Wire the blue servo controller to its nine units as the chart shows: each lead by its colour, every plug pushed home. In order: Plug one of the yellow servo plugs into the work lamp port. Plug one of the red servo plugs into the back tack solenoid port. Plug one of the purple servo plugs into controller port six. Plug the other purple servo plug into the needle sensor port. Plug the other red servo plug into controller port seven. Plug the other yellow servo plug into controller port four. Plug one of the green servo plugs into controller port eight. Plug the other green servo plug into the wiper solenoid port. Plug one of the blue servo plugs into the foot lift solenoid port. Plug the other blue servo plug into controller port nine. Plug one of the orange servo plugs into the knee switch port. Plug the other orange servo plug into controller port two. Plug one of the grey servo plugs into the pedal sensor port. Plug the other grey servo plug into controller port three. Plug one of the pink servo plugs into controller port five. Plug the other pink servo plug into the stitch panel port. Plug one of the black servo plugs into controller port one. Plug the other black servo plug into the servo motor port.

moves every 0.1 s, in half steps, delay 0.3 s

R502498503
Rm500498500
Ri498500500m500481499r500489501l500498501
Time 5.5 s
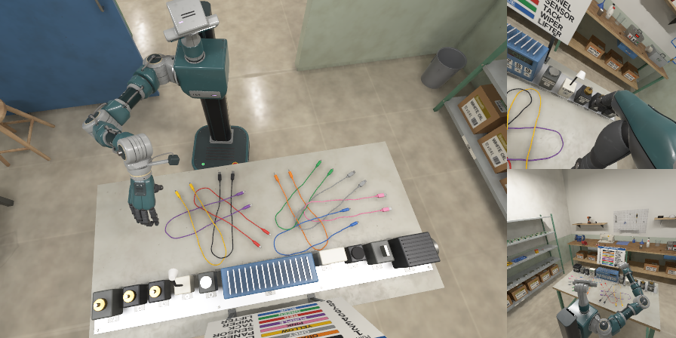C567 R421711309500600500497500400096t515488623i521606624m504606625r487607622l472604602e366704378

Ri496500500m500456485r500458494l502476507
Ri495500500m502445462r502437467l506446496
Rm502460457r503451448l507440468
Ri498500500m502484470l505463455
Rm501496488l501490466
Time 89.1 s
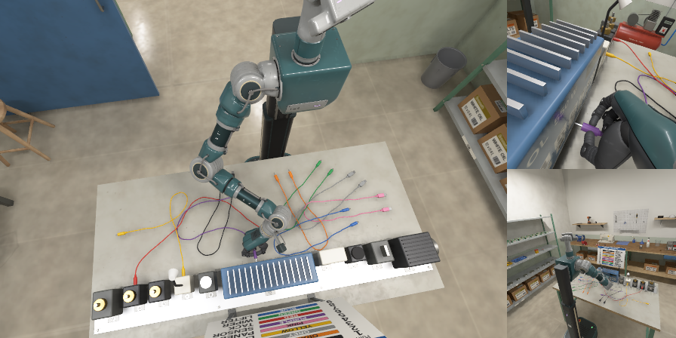C567 R501776276507592461402500482002t519534607i519556608m507545563r490543556l478542551e458723348

R505498496
Rt501507496
Rt501508496i501492496
Rt501509496i501491495
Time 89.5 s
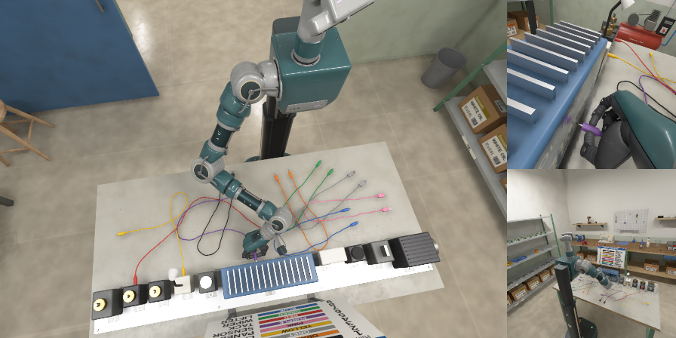C567 R501775274507592461402500482002t519534607i519557608m507545563r490543556l478542551e458723348

Rt501509495i501490494
R503500500t501513493i502488492
R503500500500502500500t502519489i504482488m500500501r500500501
R502500499500504500500t503520488i505481486
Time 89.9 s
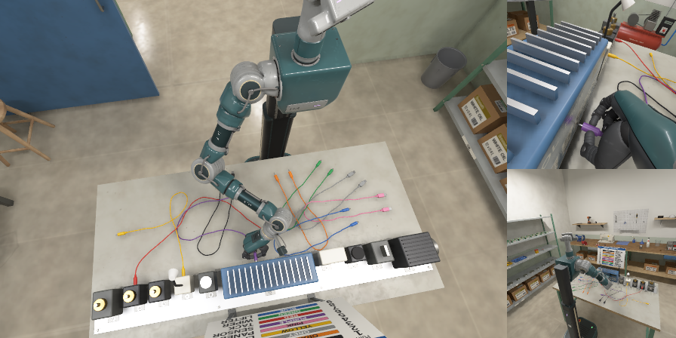C567 R501775274507592461402500482001t519534606i519557608m507545563r490543556l478542551e459723348

R502498496t502521488i504480486
R502498493m500500499r500500499
R504496489t503521487
R506496488
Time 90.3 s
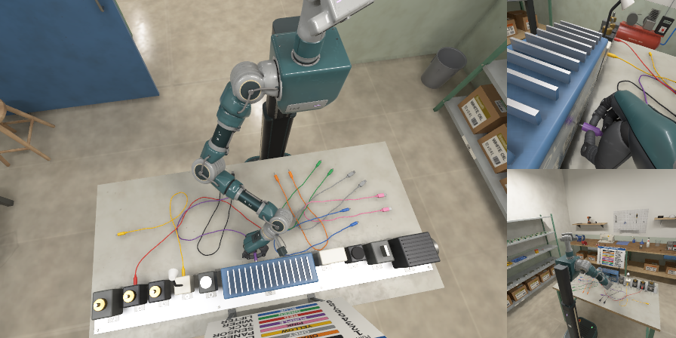C567 R501776274506592461401500484000t518535606i518556608m507545563r490543556l478542551e459723347

R504496489
R506496488
R506496485
R507494482
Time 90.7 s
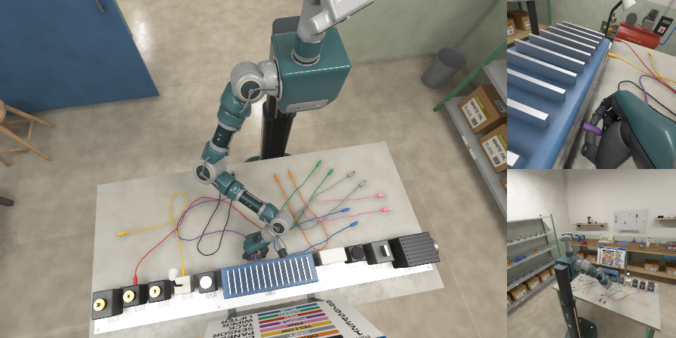C567 R502776273506592461401500484000t518536606i518557608m507545563r490543556l478542551e460723347

R507494480
R507494480
R506496485
hold
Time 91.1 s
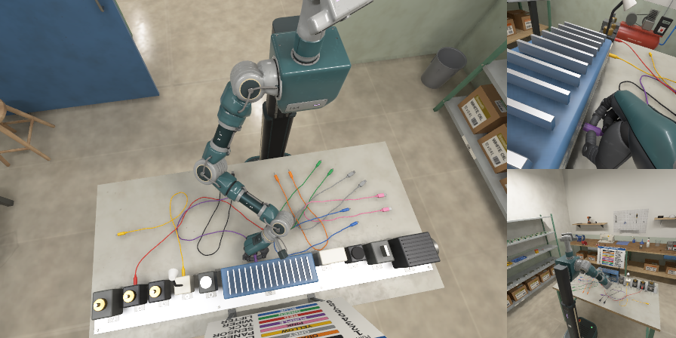C567 R502776272506592461401500484000t517536606i518557608m507545563r490543556l478542551e461723346

hold
R504496492e497494492
R503498498
R501498502
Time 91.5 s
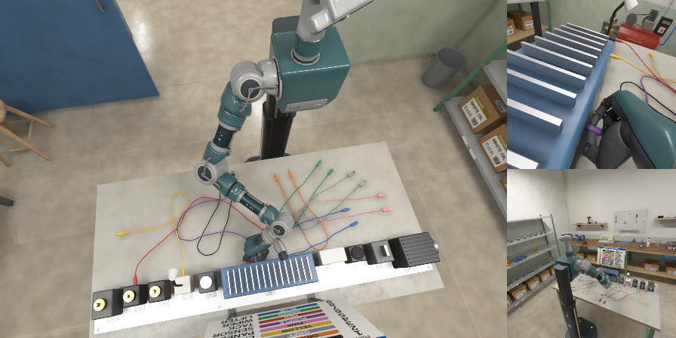C567 R502775271506592461401499484000t517536606i518557608m507545563r490543556l478542551e462723345

R501500504t503516491i504484490
R501500504t500506497i501494497
Rt499500500i500501500
Rt499499500
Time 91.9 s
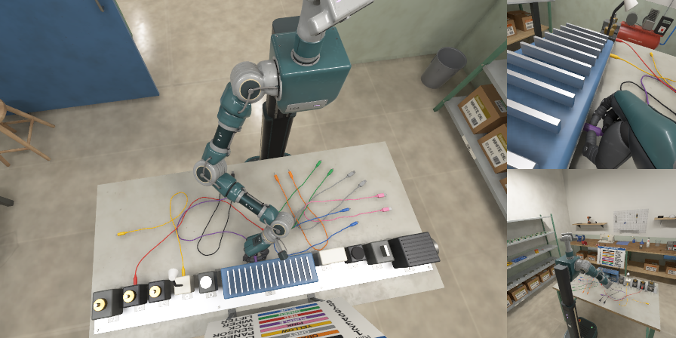C567 R502775271506592461401500484000t517536606i518557608m507545563r490543556l478542551e461722345

Rt500498500i500502500
R501500504t500497501i500502500
Rt500495501i500504500
Rt500496500
Rt500499499i499503499m500499504r500499502l500499501
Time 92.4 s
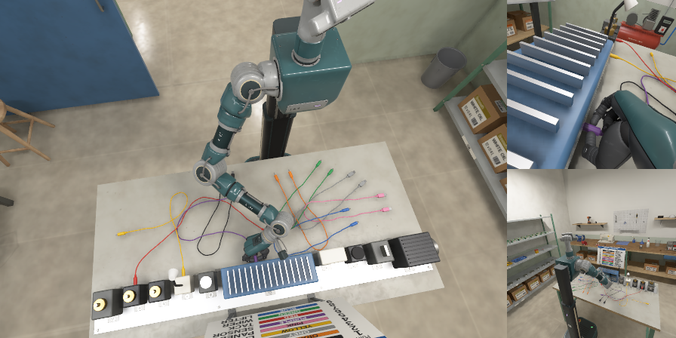C567 R502776271506592461401500484004t517534606i518559609m507545563r490543556l478542551e461722345

Rm500499506r500498506l501498505
R502496503t501501500m500500506r500499504l500499504
R501480512m500500506r500497504l500499503
R498462524t501499500m500500506r500498504l500500502
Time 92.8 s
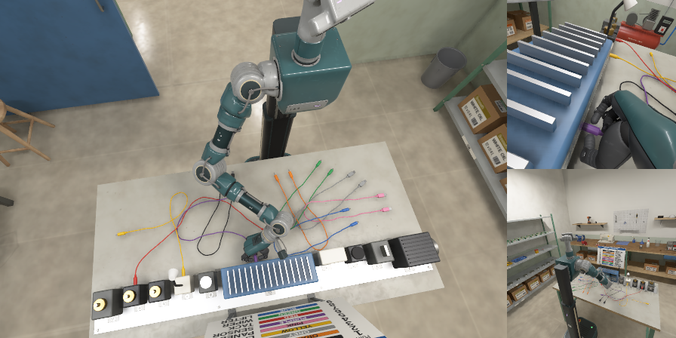C567 R502776271506592461401500484009t517530606i518563608m507544565r490542557l478541552e460723346

R495454544500492500500
R496456558500480500500t500497500i500502500l501500502
R502468556500462500500r500500502e433468527
R508480544498448501500i500502500l500500502e428458524
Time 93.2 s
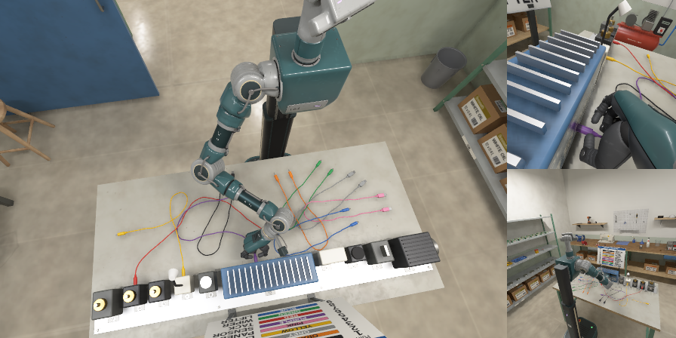C567 R501771275506592461401500484009t518530606i518564608m507543573r490539563l478540556e459722347

R512490536500440500500r500501501l500500502e428452524
R513494535500440500500e432452526
R513494538500444500500e438450524
R514494539500448500500
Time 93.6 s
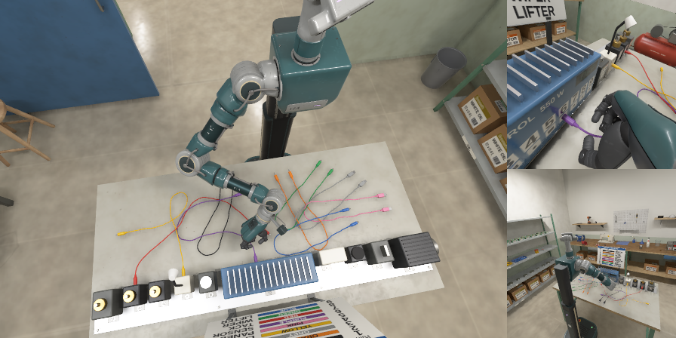C567 R502765285517592464410499456013t518527606i518566608m507544574r490539566l478539558e446716352

R515492541500454500500
R515490544499464498500
R516492545499478498500
R514492539500488500500
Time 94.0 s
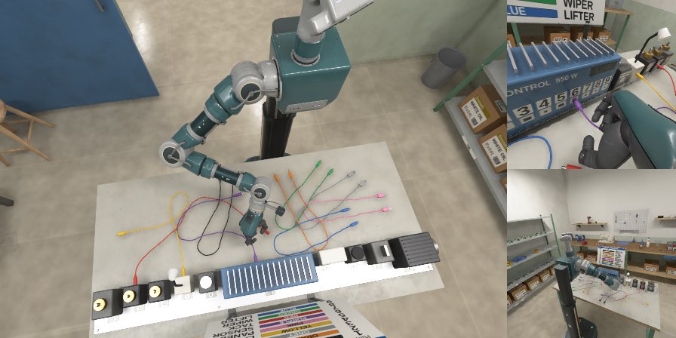C567 R505764293530592473434499424013t518527606i518566608m507544574r490540566l479539559e434707356

R511494524
hold
hold
R501500502
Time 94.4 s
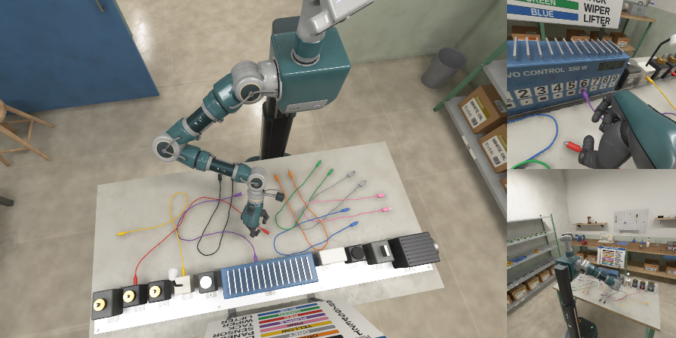C567 R508762301534592478446499416013t518527606i518566608m507544574r490540566l479539559e429703360

B500499500
B497495504
B491488512
B483480521
B476471529
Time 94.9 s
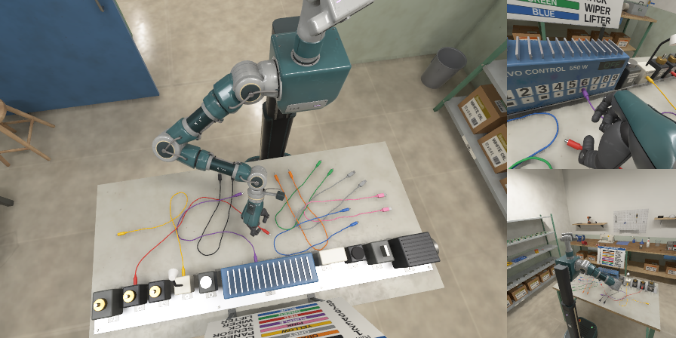C567 R508762301534592478446500416013t518527606i518566608m507544574r490540566l479539559e429703360

B471463536
B467457543
B464452547
B462449551
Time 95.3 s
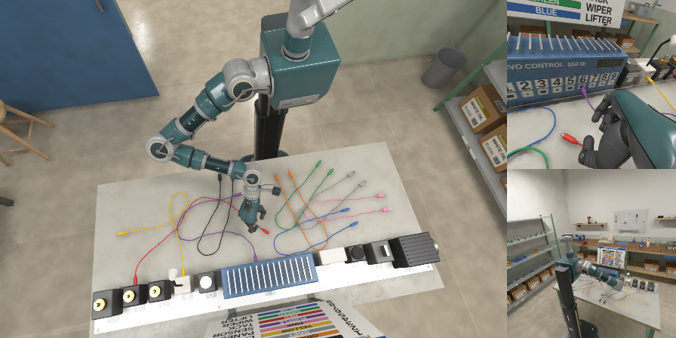C567 R505762306535592480452500412013t518527606i518566608m507544574r490540566l479539559e423702360

B461447552
B461448552
B462449550
B464452547
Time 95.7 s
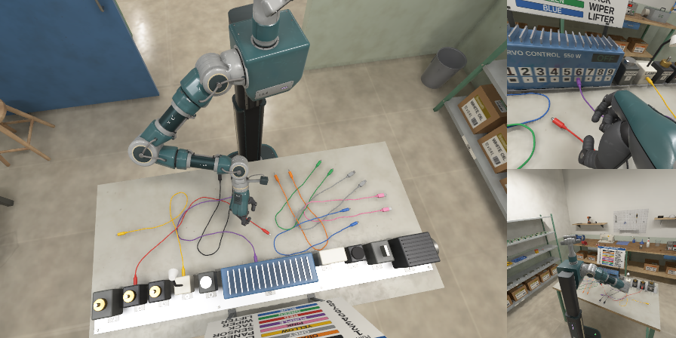C567 R497762314537592485465500406013t518527606i518566608m507544574r490540566l479539559e409702356

B468457543
B472464537
B477471530
B483479522
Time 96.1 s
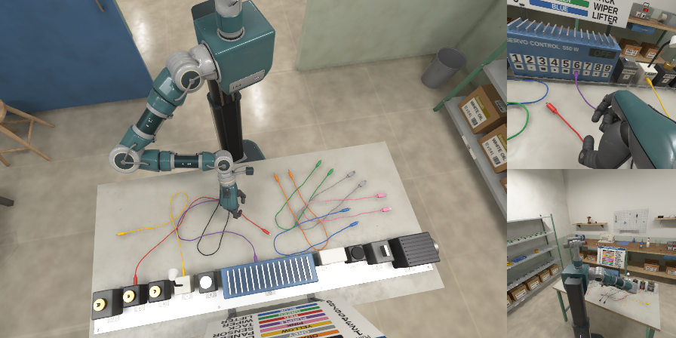C567 R487762321539592491478500402013t518527606i518566608m507544574r490540566l479539559e394703350

B490487513
hold
hold
hold
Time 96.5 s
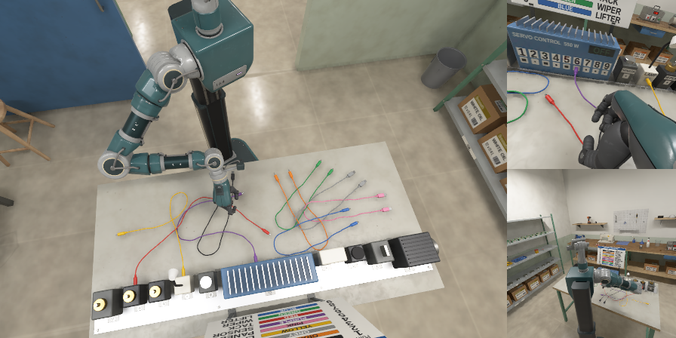C567 R482762324540591494486500401013t518527606i518566608m507544574r490540566l479539559e386703345

hold
hold
hold
hold
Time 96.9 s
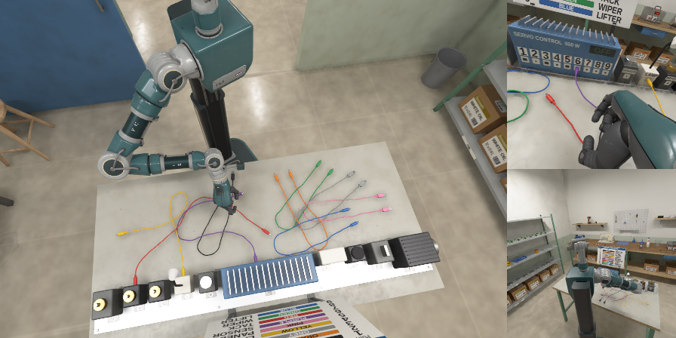C567 R482762324540592494487500401013t518527606i518566608m507544574r490540566l479539559e385703344

hold
R500506510500492500500
R499512518500482500500
R496520528500472500500
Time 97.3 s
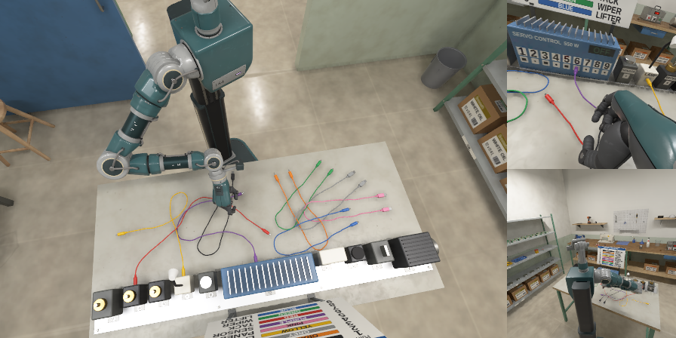C567 R482762324540592494487500401013t518527606i518566608m507544574r490540566l479539559e385703344

R493524535500464500500
R493528540500458500500
R495530544500454500500
R497530540500456500500
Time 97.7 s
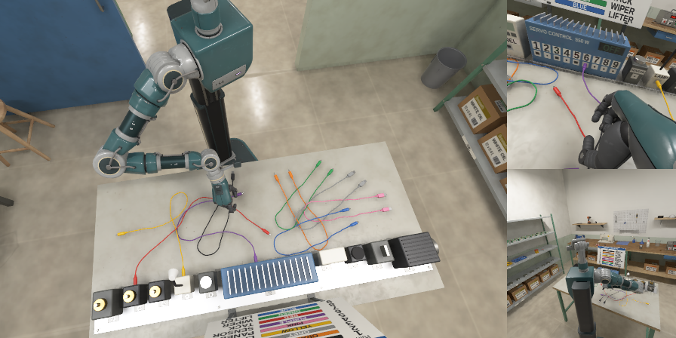C567 R481765328540592500501500400013t518527606i518566608m507544574r490540566l479539559e383700345

R495528534502462499500
R496532525500474497500
R498538517500484500500
R501534512500492500500
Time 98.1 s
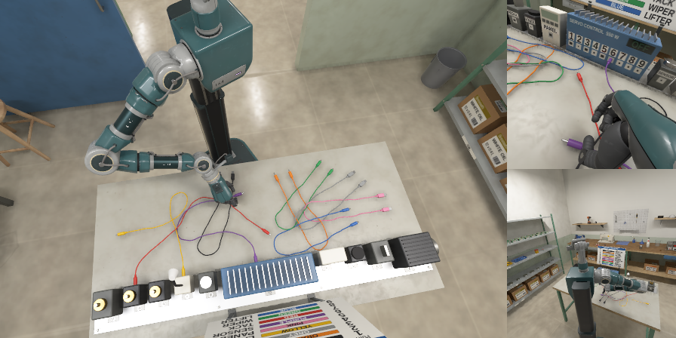C567 R480771337538592513532500405013t518527606i518566608m507544574r490540566l479539559e378696346

R501526504e506506498
R501514502e503502498
hold
hold
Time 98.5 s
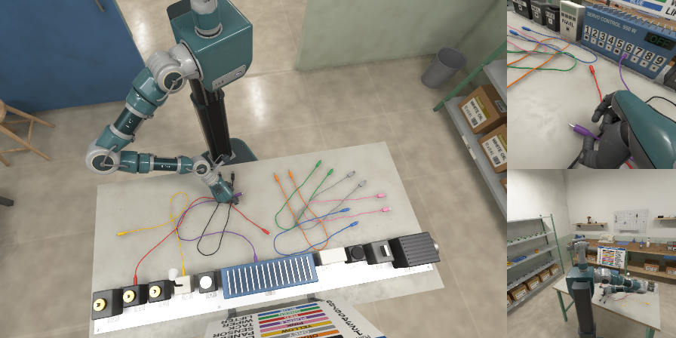C567 R479779340537591517542500409013t518527606i518566608m507544574r490540566l479539559e378697347

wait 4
R500498500
hold
hold
hold
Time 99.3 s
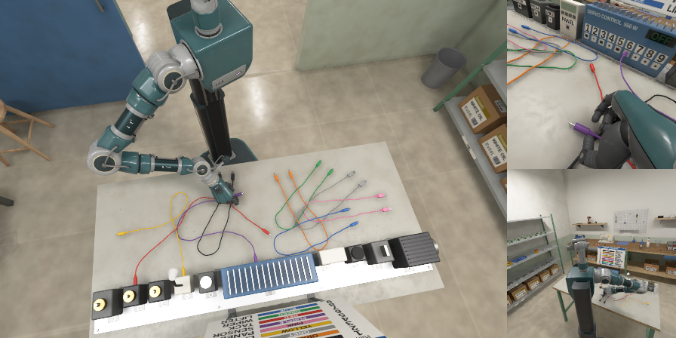C567 R479780339537591517542500409013t518527606i518566608m507544574r490540566l479539559e379697346

R508506504500502500500
R515512506500506500500
R519516508500508500500
R519514508500506500500
R511516504
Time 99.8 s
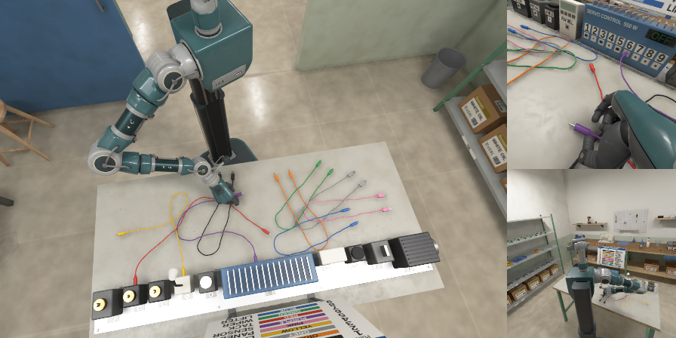C567 R480781339537591517541500409013t518527606i518566608m507544574r490540566l479539559e379698346

R504518502
R500516503
R501512504
R501508502
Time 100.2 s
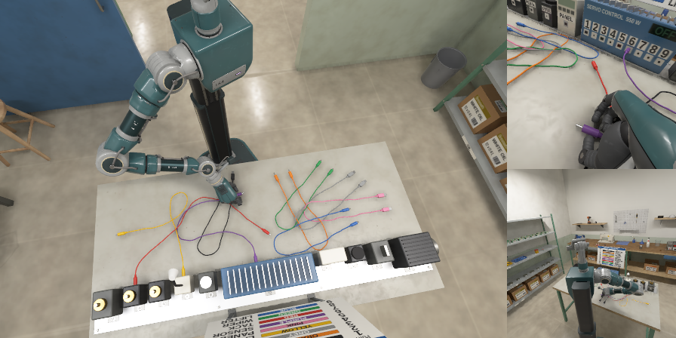C567 R483784340538591516538500407013t518527606i518566608m507544574r490540566l479539559e382703348

hold
hold
Rt499505500i500495500
R500506503
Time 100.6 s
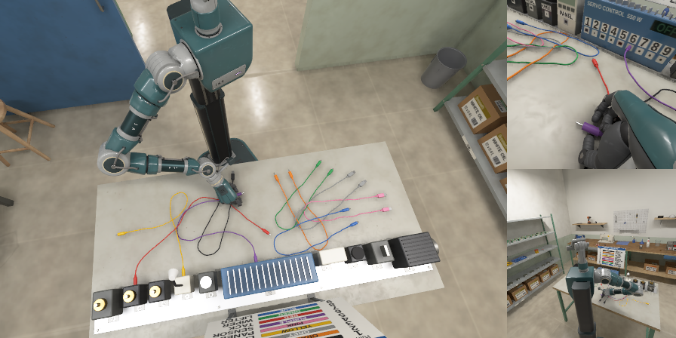C567 R483786340538591515538500407013t518527606i518566608m507544574r490540566l479539559e382704348

Rt500504500
Rt500502501i501496501
Rt500502501i501496501
Rt499502501i500496501
Rt499503500i500495500
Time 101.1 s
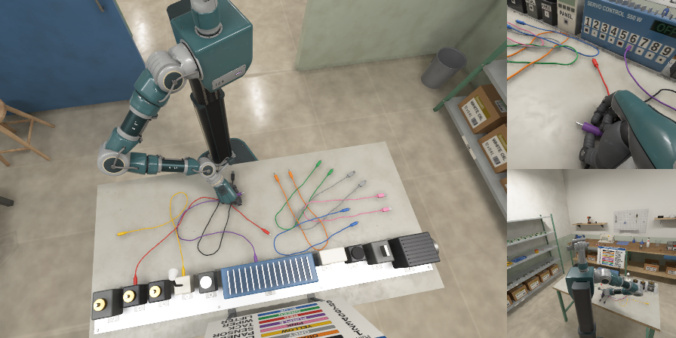C567 R483786340538591515538500407007t518531606i518562607m507544574r490540566l479539559e382704348

Rt499500500i500499500
Rt500504498i501496498m499500499r500500499l500500499
Rt500508496i501492495m500500497r500500497l500500497
Rt501511495i502489494l501500497
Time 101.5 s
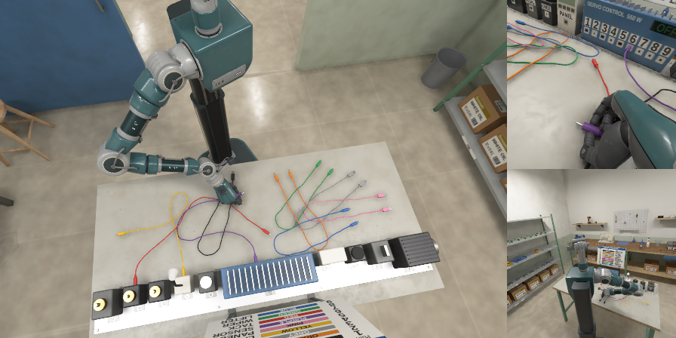C567 R483786340538591515538500407003t518533606i518558608m507544574r490540566l479539559e382704348

Ri502490495m500500497r500500497
Rm500500497r500500497l501501498
Rt500510496m500500497l500500498
Rm500500497r500500497l500500498
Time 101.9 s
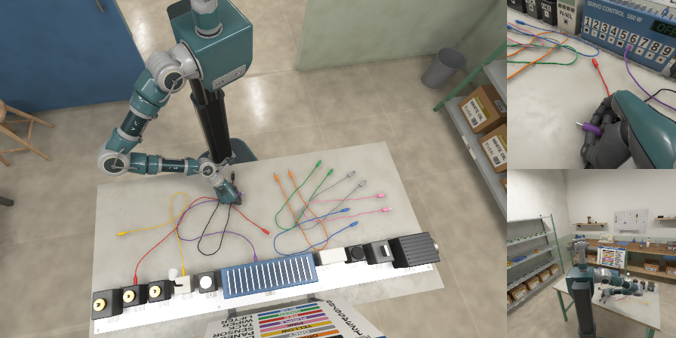C567 R483786340538591515538500407001t518534605i519557607m507544572r490540563l479540557e382704348

Ri502490495m500500497l500500498
Rm500500497r500501497l500501498
hold
Rm500500497r500501498l500501498
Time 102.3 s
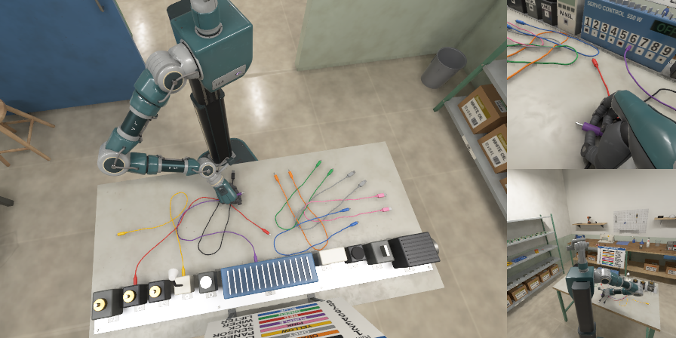C567 R483786340538591515538500407001t518535605i519557607m507544568r490540560l479540554e382704348

hold
R500500503
R500494503i500489494m500501499r499501499l500501499
R500480503
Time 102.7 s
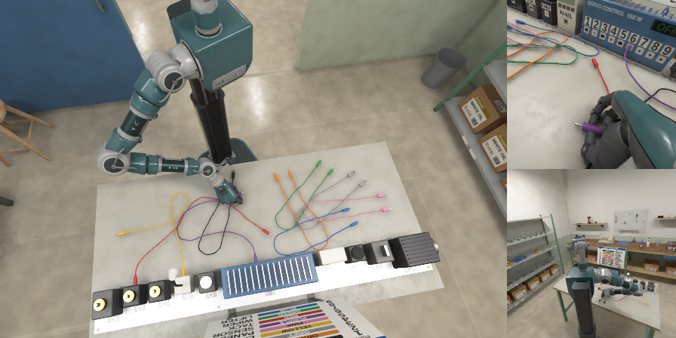C567 R483786340538591515538500407000t518535605i521557608m507544564r490541558l478541552e382704348

R501460502499502498500t501507497i499492496
R496444491498512501500t501504498i498495498r500501499
R484436475498528501500
R476438458500542500500t501505498i500494497e486472491
